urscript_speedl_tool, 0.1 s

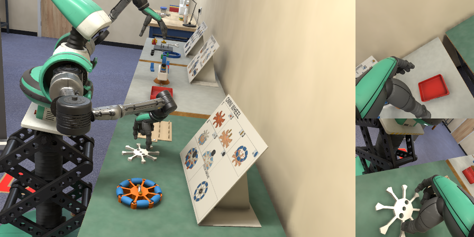R -57 607 1216, 0 100 0, -58 0 81, 51, tips 15 2 125, 15 92 126, 6 43 75, -10 40 66, -22 39 60. L -84 316 1813, 0 100 0, -98 0 -18, 96, tips 15 12 123, 21 -106 124, 4 -106 125, -13 -107 122, -28 -104 102. Base. Camera 663, 5 38 92, 99 -13 0

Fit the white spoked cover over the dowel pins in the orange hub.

speedl(in_tool([0.003, 0.002, 0.001, 0.00, 0.00, 0.00]), a=5) # right
rq_move(119) # right
set_thumb([0.000, 0.000, 0.000]) # right
set_index([0.000, 0.000, 0.000]) # right
set_middle([0.000, 0.000, 0.000]) # right
set_ring([0.000, 0.000, 0.000]) # right
set_little([0.000, 0.000, 0.000]) # right
speedl(in_tool([0.000, 0.000, 0.000, 0.00, 0.00, 0.00]), a=5) # left
rq_move(0) # left
set_thumb([0.000, 0.000, 0.000]) # left
set_index([0.000, 0.000, 0.000]) # left
set_middle([0.000, 0.000, 0.000]) # left
set_ring([0.000, 0.000, 0.000]) # left
set_little([0.000, 0.000, 0.000]) # left
set_base([0.000, 0.000, 0.00])
